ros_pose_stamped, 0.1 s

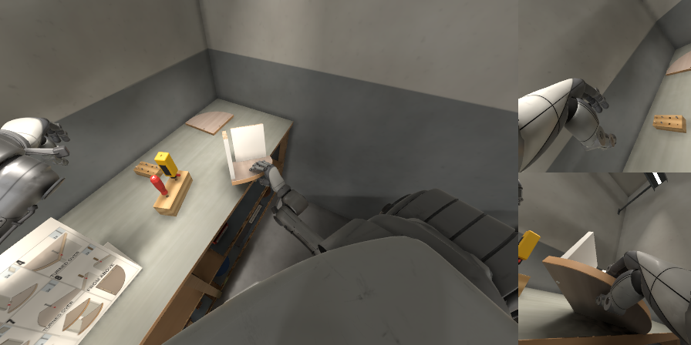R 565 -267 77, 85 36 -39, 46 -13 88, 11, tips 16 35 134, 26 62 135, 8 63 135, -11 64 131. L 691 252 358, 42 12 -90, -91 9 -41, 53, tips 13 -16 134, 25 -85 135, 6 -86 135, -11 -86 131. Base. Head -30 51. Camera 120 -38 699, 54 -31 -78, -50 -87 0
right_pose: {position: {x: 0.5654, y: -0.2669, z: 0.0772}, orientation: {x: 0.560, y: 0.617, z: 0.502, w: 0.231}}
right_gripper: {position: 0.0113}
right_thumb: {thumb_x: 0.0160, thumb_y: 0.0352, thumb_z: 0.1340}
right_index: {index_x: 0.0262, index_y: 0.0622, index_z: 0.1349}
right_middle: {middle_x: 0.0075, middle_y: 0.0632, middle_z: 0.1349}
right_ring: {ring_x: -0.0109, ring_y: 0.0639, ring_z: 0.1311}
left_pose: {position: {x: 0.6908, y: 0.2518, z: 0.3584}, orientation: {x: -0.667, y: 0.711, z: -0.100, w: 0.199}}
left_gripper: {position: 0.0534}
left_thumb: {thumb_x: 0.0129, thumb_y: -0.0159, thumb_z: 0.1340}
left_index: {index_x: 0.0250, index_y: -0.0853, index_z: 0.1354}
left_middle: {middle_x: 0.0060, middle_y: -0.0858, middle_z: 0.1350}
left_ring: {ring_x: -0.0115, ring_y: -0.0862, ring_z: 0.1312}
base: {forward: 0.0000, left: 0.0000, turn_left: 0.000}
head: {pan: -0.521, tilt: 0.895}

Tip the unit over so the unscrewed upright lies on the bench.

right_pose: {position: {x: 0.5760, y: -0.2703, z: 0.0939}, orientation: {x: 0.594, y: 0.618, z: 0.479, w: 0.188}}
right_gripper: {position: 0.0005}
right_thumb: {thumb_x: 0.0230, thumb_y: 0.0822, thumb_z: 0.1069}
right_index: {index_x: 0.0204, index_y: 0.0372, index_z: 0.1218}
right_middle: {middle_x: 0.0058, middle_y: 0.0486, middle_z: 0.1281}
right_ring: {ring_x: -0.0116, ring_y: 0.0573, ring_z: 0.1285}
left_pose: {position: {x: 0.6908, y: 0.2520, z: 0.3583}, orientation: {x: -0.667, y: 0.711, z: -0.100, w: 0.198}}
left_gripper: {position: 0.0539}
left_thumb: {thumb_x: 0.0127, thumb_y: -0.0156, thumb_z: 0.1340}
left_index: {index_x: 0.0250, index_y: -0.0855, index_z: 0.1354}
left_ring: {ring_x: -0.0115, ring_y: -0.0864, ring_z: 0.1312}
base: {forward: 0.0001, left: 0.0001, turn_left: 0.000}
